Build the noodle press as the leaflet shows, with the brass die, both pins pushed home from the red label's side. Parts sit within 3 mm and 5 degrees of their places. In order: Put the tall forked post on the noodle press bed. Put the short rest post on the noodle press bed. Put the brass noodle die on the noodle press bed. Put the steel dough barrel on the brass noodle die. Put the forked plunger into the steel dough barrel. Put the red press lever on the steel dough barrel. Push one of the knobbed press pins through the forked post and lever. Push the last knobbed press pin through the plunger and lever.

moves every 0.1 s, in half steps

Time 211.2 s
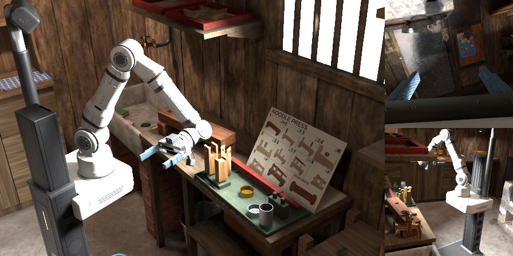C528 R457698563431508428571487431110e438625626

R500500500500500500460
R498494506503504497460
R495486517509510490460
R493480536520516481460
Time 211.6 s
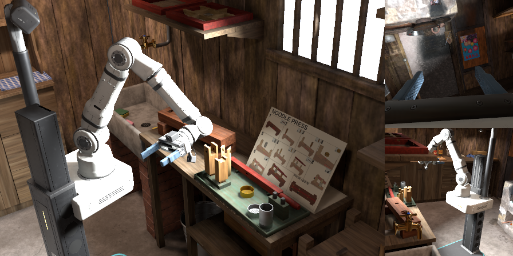C528 R456696565428514432567487427090e436624626

R491480551532520472461
R495484565540518466500
R501490573545516463500
R507496580548512460500
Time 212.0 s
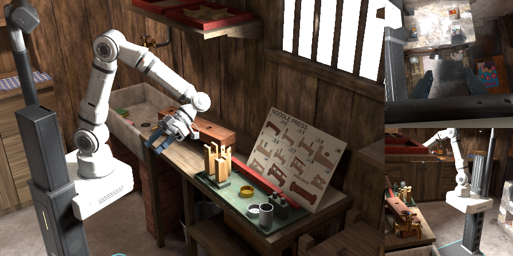C528 R456693577427544447556494418059e423618632

R515500582548508458500
R522502586546502458500
R529502590545500455500
R536500593546498453500
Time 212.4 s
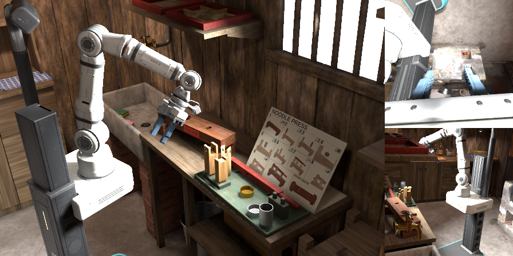C528 R461694598449581473554506416056e409614637

R540496594544496453500
R544492595542494452500
R547488598540494450500
R549482599539496449500
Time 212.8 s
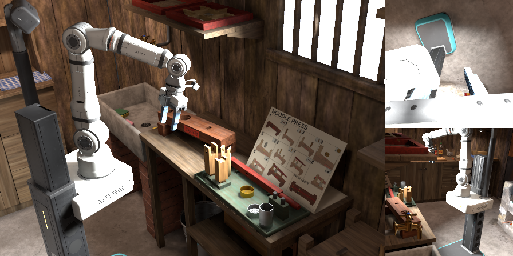C528 R471691618481598498561510422056e395612641

R552476597537496448500
R554470596535498446500
R555464592535502446500
R555458588533508445500
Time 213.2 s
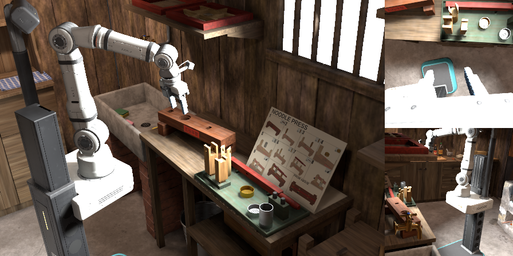C528 R482684637519596522564505424056e383612644

R553456581533512445500
R548458569530516449500
R541464557527520454500
R534472546521518467500
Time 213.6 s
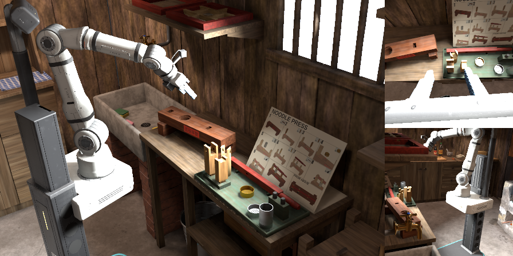C528 R491676651553577535555500417056e371613646

R522482536512512483500
R513490525506506494500
hold
R501500502
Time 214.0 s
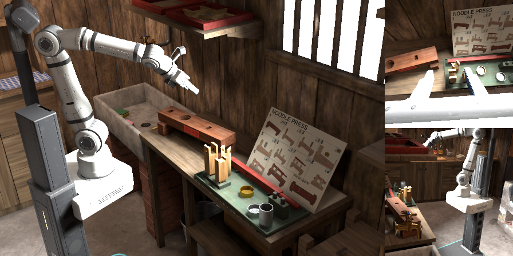C528 R494674655558573536552500415056e368614645

hold
hold
hold
hold
R500506500
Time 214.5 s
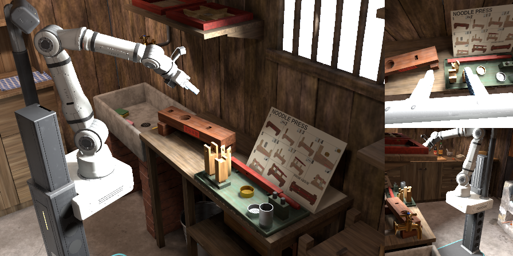C528 R494674655558573536552500415056e369614645

R500514500e498514499
R500524500e498526499
R500532500e498538499
R500538500e498542499
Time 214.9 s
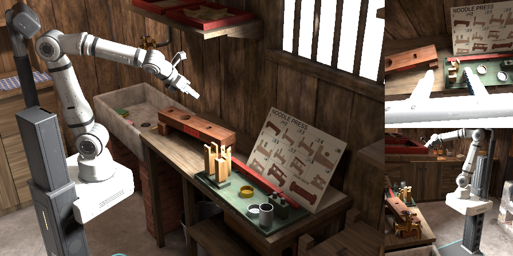C528 R494680655558573536552500415056e369618645

R500548500e500544500
R500554500e500542500
R500550500e500542500
R500546500e500544500
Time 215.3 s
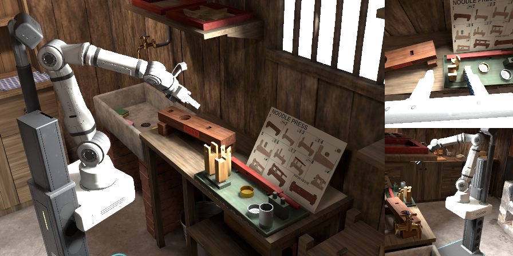C528 R494689655558573536552500415056e369627645

R500544500e500544500
R500544500e500544500
R500544500e500544500
R500542500e498544499
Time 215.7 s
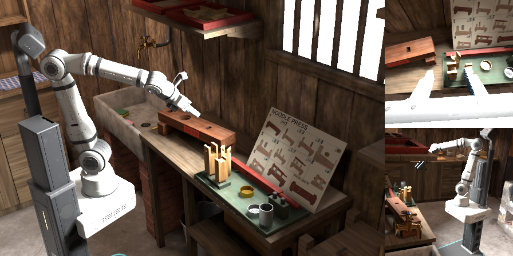C528 R494699655558573536552500415056e369637645

R500542500e498544499
R500542500e498544499
R500544500e500544500
R500544500e500544500
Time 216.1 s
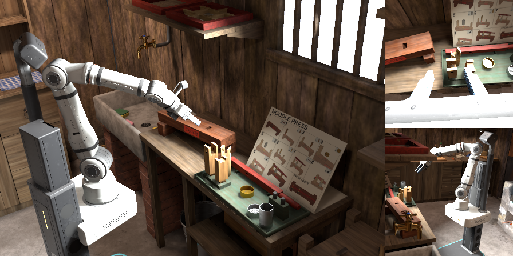C528 R494708655558573536552500415056e369646645

R500542500e500544500
R500544500e500544500
R500544500e500544500
R500544500e500544500
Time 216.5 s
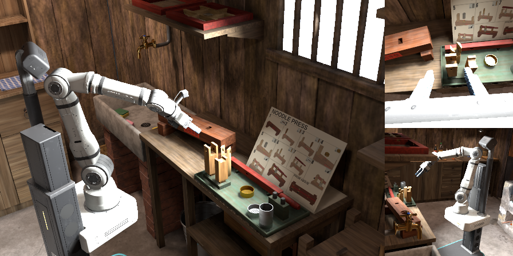C528 R494718655558573536552500415056e369655645

R500542500e500544500
R500542500e498544499
R500542500e500544500
R500542500e500544500
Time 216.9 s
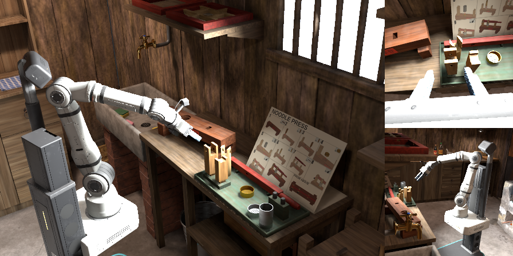C528 R494727655558573536552500415056e369664645

R500544500e500544500
R500544500e500544500
R500544500e500544500
R500538500e498544499
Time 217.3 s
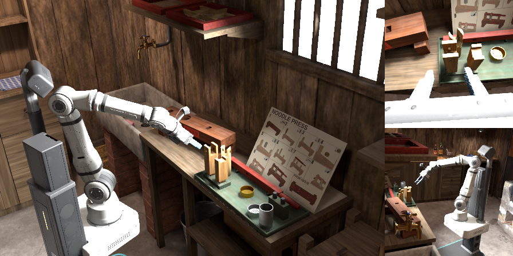C528 R494736655558573536552500415056e369674645

R500530500e496544501
R500520500e498530499
R500510500e498514499
hold
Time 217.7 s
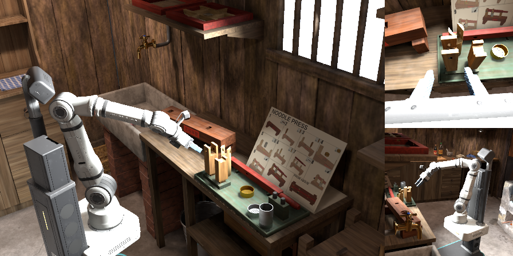C528 R494740655558573536552500415056e368680645

hold
R504502501
R519512508
R537526516
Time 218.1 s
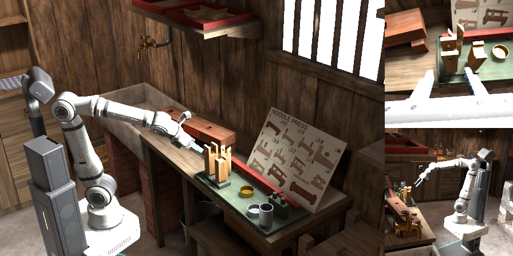C528 R496741656558573536552500415056e370680644

R555548525498500499500
R563564534498500499494
R560570535
R551562530
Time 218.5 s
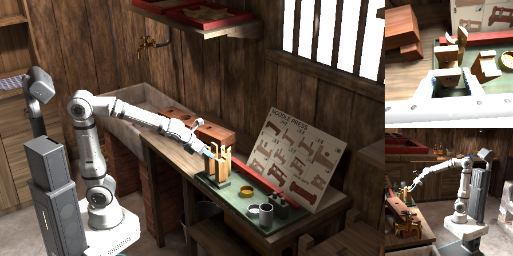C528 R508754663558574535552500415050e385678642

R537546522
R525530514
R510516507
hold
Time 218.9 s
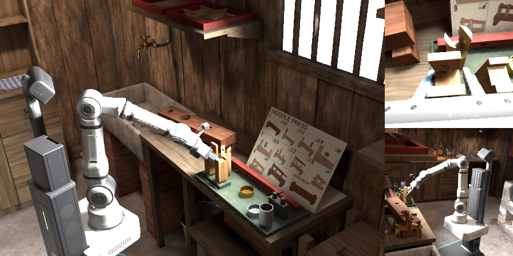C528 R513760665558573535552499415050e394678642

hold
R500498500500500500473
hold
R500500500
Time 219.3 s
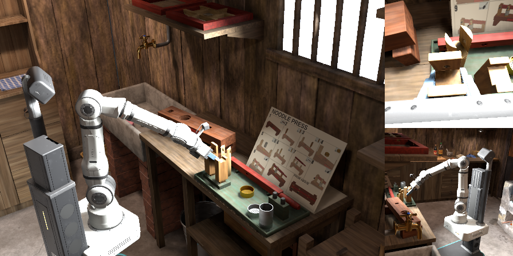C528 R513760666558573535552499415038e394678642

hold
hold
hold
R500484500
R500466500
